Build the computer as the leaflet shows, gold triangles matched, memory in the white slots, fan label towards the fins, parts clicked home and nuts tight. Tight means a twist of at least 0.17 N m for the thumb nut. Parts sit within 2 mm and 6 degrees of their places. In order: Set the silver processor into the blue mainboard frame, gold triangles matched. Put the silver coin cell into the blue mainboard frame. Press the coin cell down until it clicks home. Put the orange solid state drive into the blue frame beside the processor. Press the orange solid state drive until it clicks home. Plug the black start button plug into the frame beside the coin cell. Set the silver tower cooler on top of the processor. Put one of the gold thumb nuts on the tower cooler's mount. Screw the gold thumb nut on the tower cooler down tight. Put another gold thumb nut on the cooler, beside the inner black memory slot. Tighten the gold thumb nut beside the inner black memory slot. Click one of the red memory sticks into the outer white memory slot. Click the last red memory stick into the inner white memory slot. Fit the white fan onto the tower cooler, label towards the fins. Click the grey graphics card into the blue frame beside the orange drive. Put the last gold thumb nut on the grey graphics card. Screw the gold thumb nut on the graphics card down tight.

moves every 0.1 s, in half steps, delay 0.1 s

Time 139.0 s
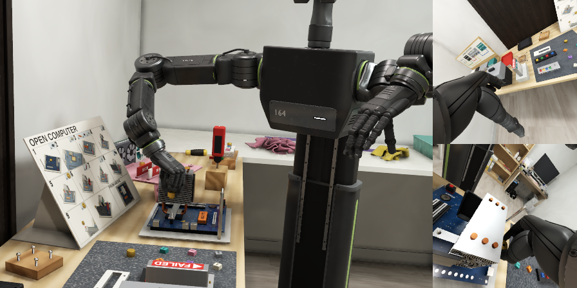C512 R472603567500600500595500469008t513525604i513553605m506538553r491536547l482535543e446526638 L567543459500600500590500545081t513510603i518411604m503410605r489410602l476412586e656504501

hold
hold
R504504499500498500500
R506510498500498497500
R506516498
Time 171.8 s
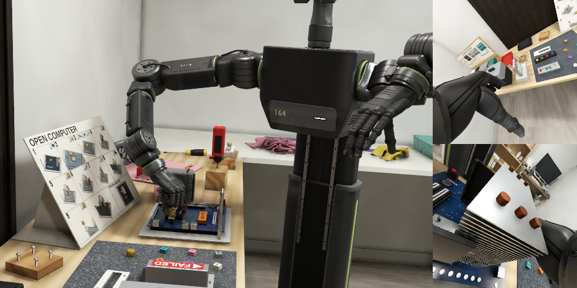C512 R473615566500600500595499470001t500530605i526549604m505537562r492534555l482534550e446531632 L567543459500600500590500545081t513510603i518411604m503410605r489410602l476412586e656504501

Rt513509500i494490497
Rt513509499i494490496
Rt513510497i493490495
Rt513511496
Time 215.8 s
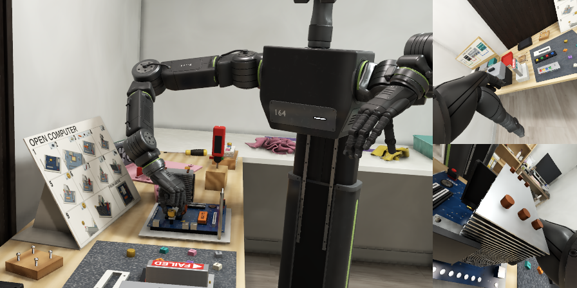C512 R473615566500600500595499470015t512520605i512558605m506537559r492534553l482534548e446531632 L567543459500600500590500545081t513510603i518411604m503410605r489410602l476412586e656504501

Rm500499503r500500502l500499501
Rt500499500
R500498500506500498500t500496500i500503500m500500502r500500502
R500498497519500495500
R499500496529500491500l501500501e492502447
R499500496538500489500
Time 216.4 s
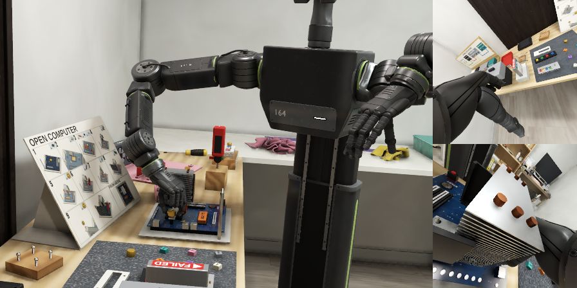C512 R473615566502600504595499470018t512518604i512561605m506537562r492534555l482533549e445531631 L567543460500600500590500545081t513510603i518411604m503410605r489410602l476412586e656504501

R499500496541500487500
R499500496543500486500
R499500496543500486500
R499502496542500488500
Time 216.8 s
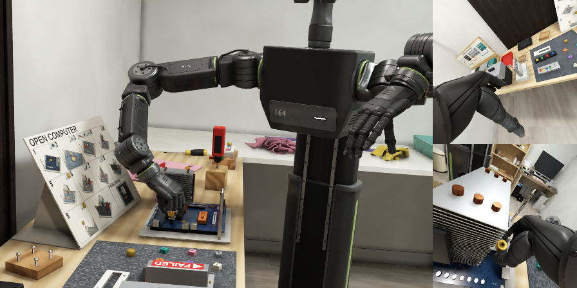C512 R473615566509596526595499470019t512517604i512562605m506537562r492534556l482533550e444532621 L567543459500600500590500545081t513510603i518411604m503410605r489410602l476412586e656504501

R499502496542500488500
R499502496542500488500
R500500497537500488500
R500500497
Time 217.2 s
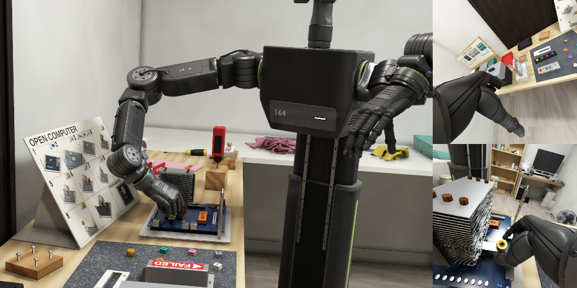C512 R473616566515587548595500470019t512517604i512562605m506537562r492534556l482533550e445535611 L567543459500600500590500545081t513510603i518411604m503410605r489410602l476412586e656504501

hold
R501498502504500499500
hold
hold
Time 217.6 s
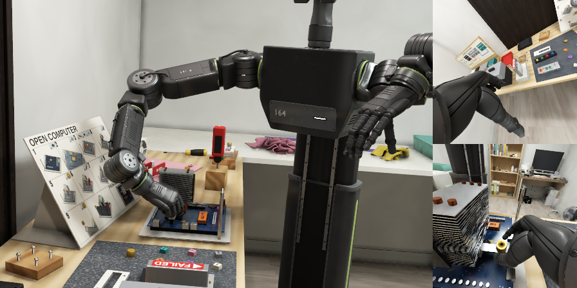C512 R473615566518582554595499470019t512517604i512562605m506537562r492534556l482533550e446537606 L567543459500600500590500545081t513510603i518411604m503410605r489410602l476412586e656504501

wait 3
R500502503
hold
hold
R500500503
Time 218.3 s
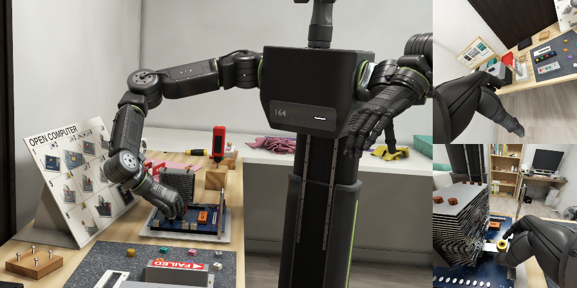C512 R473616566518582554595499470019t512517604i512562605m506537562r492534556l482533550e446537606 L567543459500600500590500545081t513510603i518411604m503410605r489410602l476412586e656504501

hold
hold
R500498500
R499498498
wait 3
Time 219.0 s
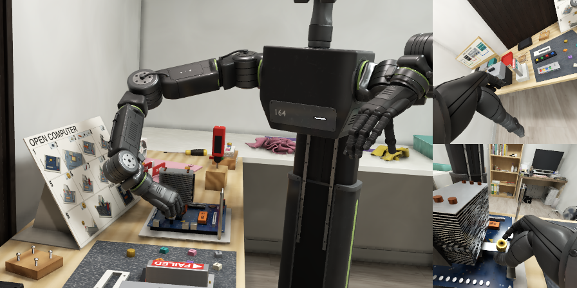C512 R472616566518582554595499470019t512517604i512562605m506537562r492534556l482533550e446538606 L567543459500600500590500545081t513510603i518411604m503410605r489410602l476412586e656504501

hold
Rt500504500i500495500
hold
Rt500504500
Rt500503500i500495500
Rt500503500i500495500
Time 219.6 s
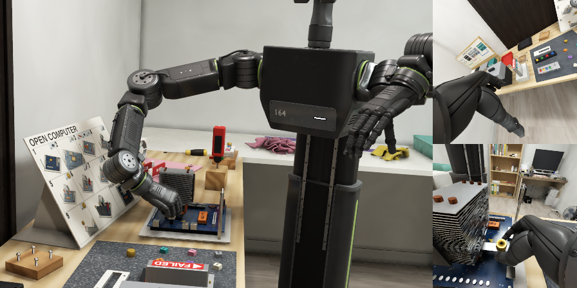C512 R472616566518582554595499470014t512521604i513557605m506537562r492534556l482533550e446538606 L567543459500600500590500545081t513510603i518411604m503410605r489410602l476412586e656504501

Rt500503500i501500500
Rt500503501i500501500
Rt500503501
Rt500504500
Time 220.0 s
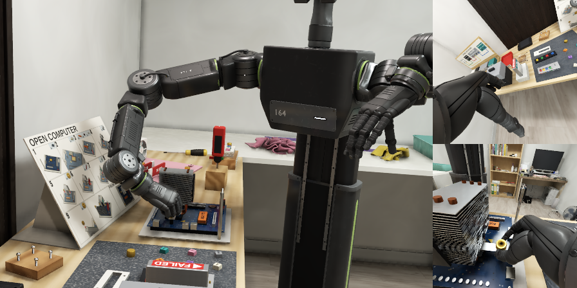C512 R472616566518582554595499470011t513523604i513557606m506537562r492534556l482533550e446538606 L567543459500600500590500545081t513510603i518411604m503410605r489410602l476412586e656504501

Rt501508498i501491498
Rt502524490i504475490m500500498r500500498l500500498
Rt505537479i508462479m500500497
Rt506541474i509460474r500500497
Ri509460474m500500497l500500498
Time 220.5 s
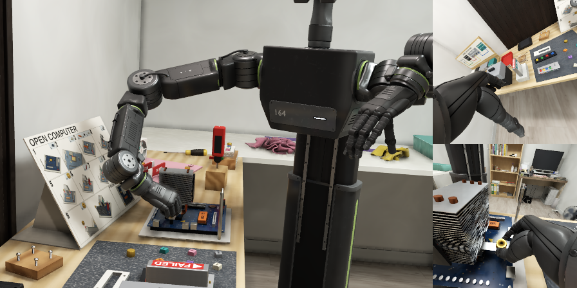C512 R472616566518582554595499470006t512527604i513555605m506537560r492534554l482533548e446538606 L567543459500600500590500545081t513510603i518411604m503410605r489410602l476412586e656504501

R503498503500498500500r500500498
Rm500500497r500500498l501500498
Rr500500498l501501498
hold
Rt507538476m500500497r500500498l500500498
R504498505500506500500
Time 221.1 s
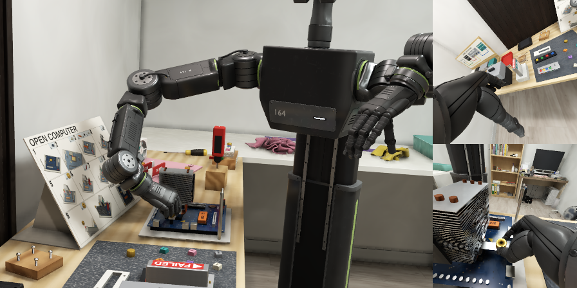C512 R472616566517582554596499470005t512529604i513555605m506537556r492534551l483534545e446538606 L567543459500600500590500545081t513510603i518411604m503410605r489410602l476412586e656504501

R505498503500516500500
R505498503500524500500m500501498r500501498l500501499
R504498505500530500500e495494525
R504498505500532500500
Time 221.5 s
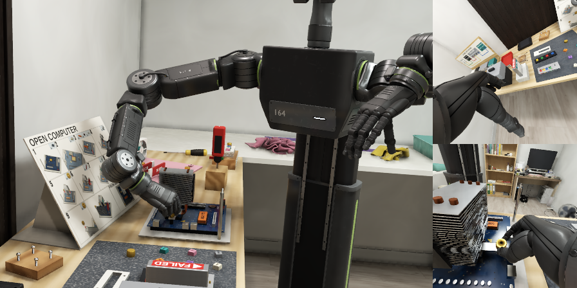C512 R472616566521582553593500463005t510528604i513555605m506537553r492534548l482534544e446537608 L567543459500600500590500545081t513510603i518411604m503410605r489410602l476412586e656504501

R503498503500532500500
R504498502500532500500t511538476r500501499l500500499
R503498503500532500500
R503498503499532498500
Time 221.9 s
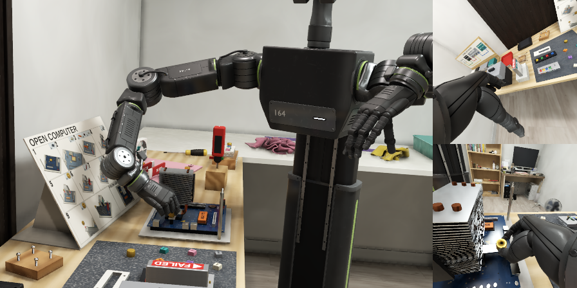C512 R472615566530582549585500448005t508529603i513555605m506538553r492535547l482535543e445536612 L567543460500600500590500545081t513510603i518411604m503410605r489410602l476412586e656505501

R503500503499534498500
R504500502499528498500
Rt514538476i509460474r499501500
R506498501500510500500
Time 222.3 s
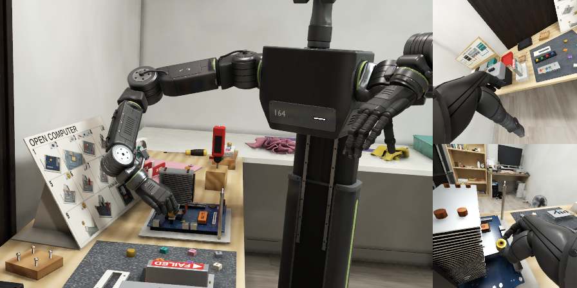C512 R472615566537582543576500435004t507530603i514555605m506538553r492535547l482535543e445536618 L567543460500600500590500545081t513510603i518411604m503410605r489410602l476412586e656505501

hold
hold
R506500501t516537476
hold
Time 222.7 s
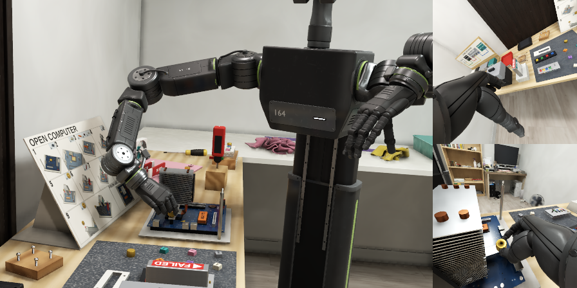C512 R472615566538582542574500433004t506530603i513555605m506538553r491536547l482535543e445536619 L567543460500600500590500545081t513510603i518411604m503410605r489410602l476412586e656505501

R506500501499496498500
R507500499497488497500t517538475
R509500498499480496500
R509500498500474497500
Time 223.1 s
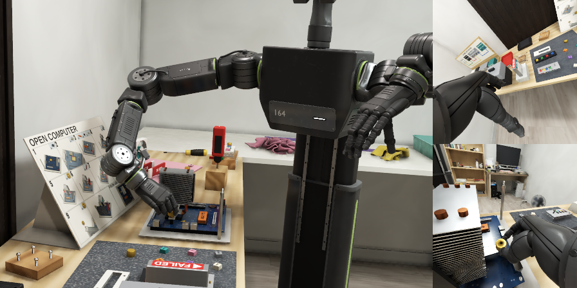C512 R472615566537582543576500436004t508529603i513555605m506538553r491536547l482535543e445536619 L566543460500600500590500545081t513510603i518411604m503410605r489410602l476412586e656505501

R510498500500470500500
R510498500500468500500e503502459
R511498501500474500500e502500465
R508498501500482500500i510461475
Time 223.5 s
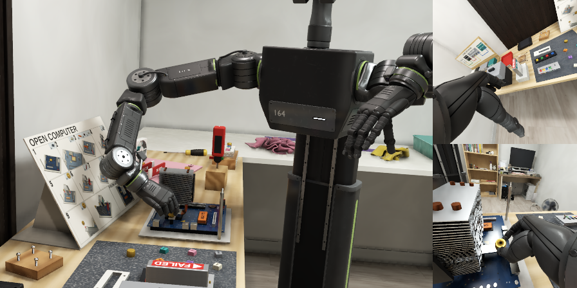C512 R472616565530582548586499449005t512528604i513554605m506538553r491536547l482535543e445537614 L566543459500600500590500545081t513510603i518411604m503410605r489410602l476412586e656505501

hold
hold
R508498504
hold
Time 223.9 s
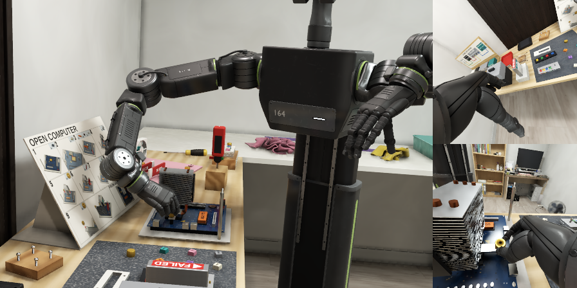C512 R472616565527582550589499454005t513528604i513554605m506538553r491536547l482535543e445537611 L566543459500600500590500545081t513510603i518411604m503410605r489410602l476412586e656505501

hold
R504498502500500500500
hold
hold
hold
R501498502500500500500
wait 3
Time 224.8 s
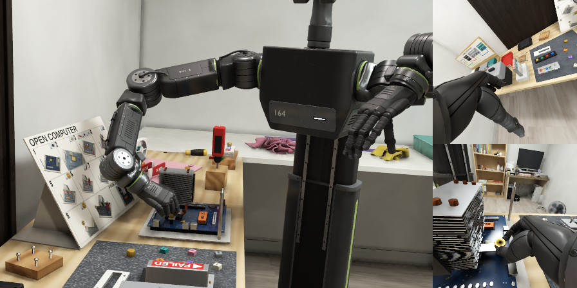C512 R472616565527582550589499454005t514528604i513554605m506538553r491536547l482535543e445537610 L567543459500600500590500545081t513510603i518411604m503410605r489410602l476412586e656505501

R501498502500500500500
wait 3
Rt508533482i507467483
Rt503514495i502486495
Rt500499500i500501500
Rt500499500i500501500
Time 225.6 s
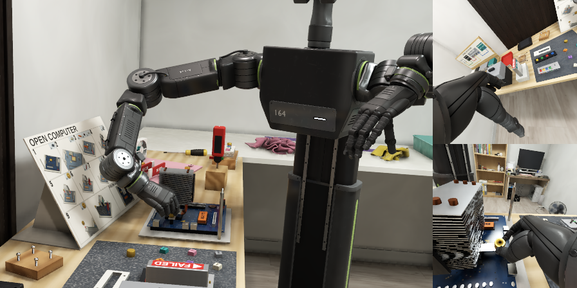C512 R472616565527582550589499455006t514528604i513555605m506538553r491536547l482535543e446537610 L567543459500600500590500545081t513510603i518411604m503410605r489410602l476412586e656505501

Rt501499500i500502500
Rt501499500i500502500
Rt501495500i500505500m500500501r500500501l500500501
Rt500490499i500507500m500499504r500498503l500499502
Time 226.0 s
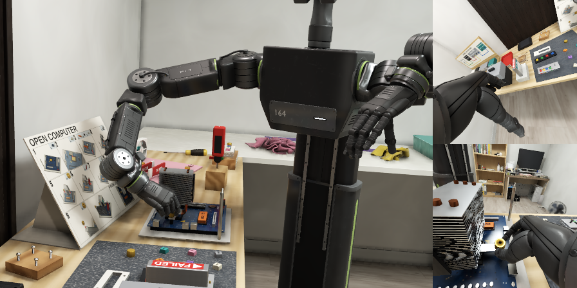C512 R472616565527582550589499454011t514525604i512558605m506538553r491536547l482535543e445537610 L567543459500600500590500545081t513510603i518411604m503410605r489410602l476412586e656505501

Rt499492500i500505500m500500505r500498505l501498503
Rt499496500i500501500m499500505r500500504l501499504
Ri500498500m499500505r500500502
Rr500500502l500500502
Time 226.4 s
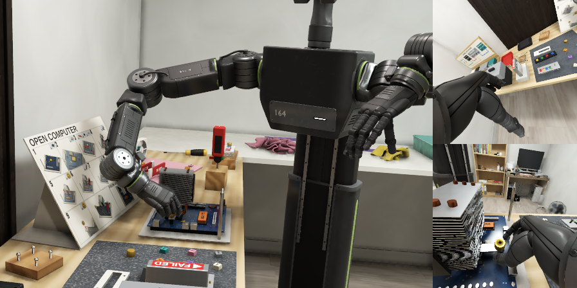C512 R472616565527582550589499454021t513517604i512563605m505538558r491535552l482533546e445537610 L567543459500600500590500545081t513510603i518411604m503410605r489410602l476412586e656505501

Rm500499503
Rm500500502r500500502l500500501
Rr500500502l500500501
Rm500500501l500500501
Rl500500501
Rr500499501l500500501
R507498505500494500500
R512498508502484499500l501500501
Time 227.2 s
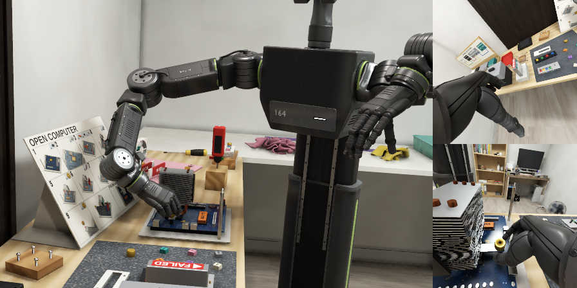C512 R472616565527582550589499454019t513517604i513562605m505536562r491534555l482533549e445537610 L567543459500600500590500545081t513510603i518411604m503410605r489410602l476412586e656505501

R513498510503476500500
R511498507503472500500
R507498505501478502500
hold
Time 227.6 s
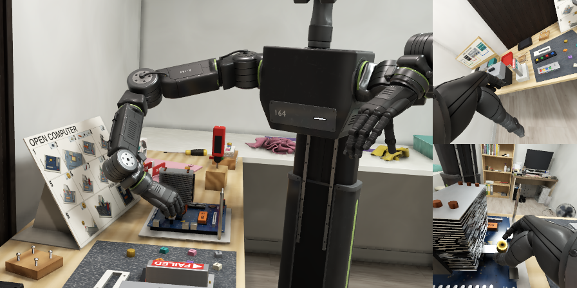C512 R473615566522582553593499464019t513517604i513562605m505536562r491533556l482533550e446537608 L567543459500600500590500545081t513510603i518411604m503410605r489410602l476412586e656505501

hold
hold
Rt500502500i500499500
Rt500504500i500496500
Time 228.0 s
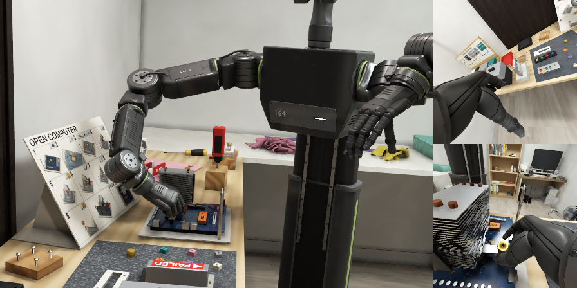C512 R473615567518582555595500469019t513517604i513562605m505536562r491533556l482533550e446537606 L567543459500600500590500545081t513510603i518411604m503410605r489410602l476412586e656505501

hold
Rt499504500i500496500
Rt499504500i500496500
Ri500496500
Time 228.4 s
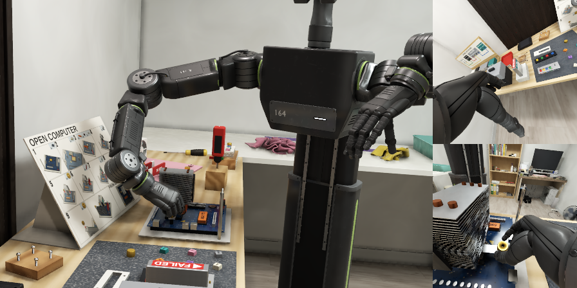C512 R473615566518582555595500469013t513521604i513558605m505536562r491533556l482533550e446537606 L567543459500600500590500545081t513510603i518411604m503410605r489410602l476412586e656505501

Rt500499500i500496500
Ri500496500
Ri500496500
Ri500496500
Rt501506499i501495499
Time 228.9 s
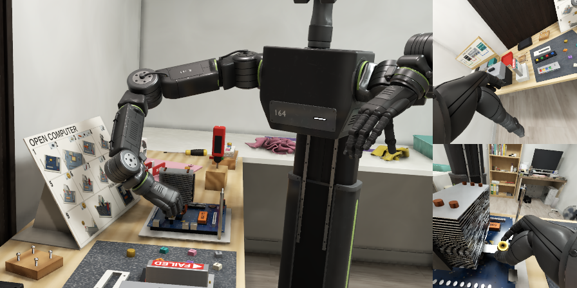C512 R473615566518582555595500469011t512521604i513553605m505536562r491533556l482533550e446537606 L567543459500600500590500545081t513510603i518411604m503410605r489410602l476412586e656505501

Rt502522493i504480491m500500498r500501498l500500499
Rt503527490i505475488m500500497r500500497l500500498
hold
Rt503527489i502474486m500500497r500500498l501500498
Rt504531486i506470483m500500497r500500498l501500498
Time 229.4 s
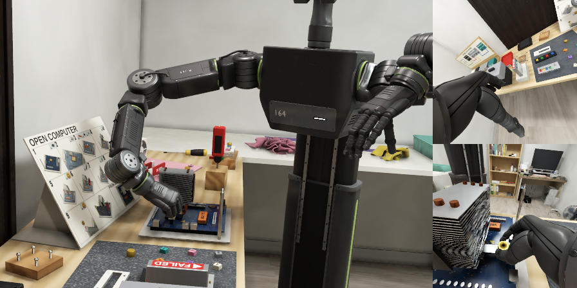C512 R473616567518582555595500469006t513524604i514550605m505537560r492534553l482533548e446537607 L567543460500600500590500545081t513510603i518411604m503410605r489410602l476412586e656505501

Rt505535482i507468479r500500498
Rt506538478i508465476m500500497r500500498l500500498
Rt506539477i509464475r500500498l500500498
Rm500500498r500500498
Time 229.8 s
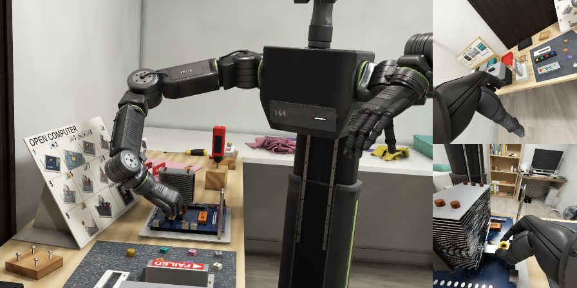C512 R473615567518582555595500469005t513525604i514550604m505537556r492533551l482533546e446537607 L567543460500600500590500545081t513510603i518411604m503410605r489410602l476412586e656505501

R497500497497508500500i508464474m500500498r500501498l500501498
R492500494497516500500
R491500495497524500500
R491500495498528501500t505537478m500501499r500501499l500501499
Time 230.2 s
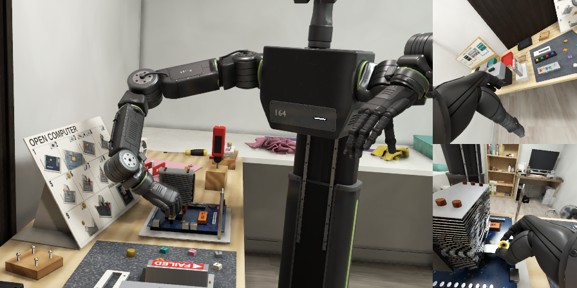C512 R473616567521582553594499465005t513526603i514551605m505537554r492534549l482534544e446537608 L567543460500600500590500545081t513510603i518411604m503410605r489410602l476412586e656505501

R493498495500532500500i508462473m500501499
R493498495500532500500
R493498495500534500500
R493498495498534501500t506535479r500501499
